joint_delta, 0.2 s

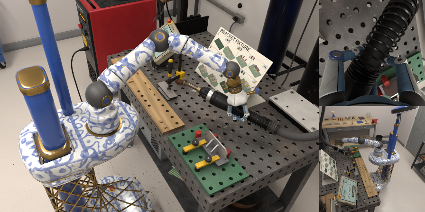R joints -15 61 -60 79 51 49 97, 639 -250 102, 20 -31 -93, -82 -58 1, 28, tips 0 -30 145, 2 21 138, -11 11 140. Torso joints 570. Base. Camera -161 -922 1031, 36 66 -66, 88 -47 0

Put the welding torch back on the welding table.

R509520517504522487492485t500525489i496478493m507492494 B500500500
